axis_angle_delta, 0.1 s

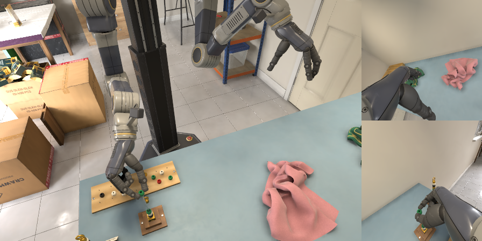R 559 -345 986, 66 19 -73, 27 -96 0, 3, tips 16 33 125, 16 58 126, 6 44 68, -10 41 61, -22 40 55. L 536 200 1121, 8 -4 -100, -94 -34 -6, 96, tips 15 12 123, 21 -106 124, 4 -106 125, -13 -107 122, -28 -104 102. Base. Camera 863 -360 1485, -64 33 -69, 52 85 -8

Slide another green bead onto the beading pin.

right position: 0.0 0.0 -0.6; rotation: 0.22 0.55 -0.81 0.1; gripper: 0.0; thumb: 0.1 0.5 -0.1; index: 0.1 -0.5 -0.1; middle: 0.0 0.0 0.0; ring: 0.0 0.0 0.0; little: 0.0 0.0 0.0
left position: 0.0 0.0 0.0; rotation: 0.24 -0.97 0.01 0.1
base: 0.0 0.0 0.0
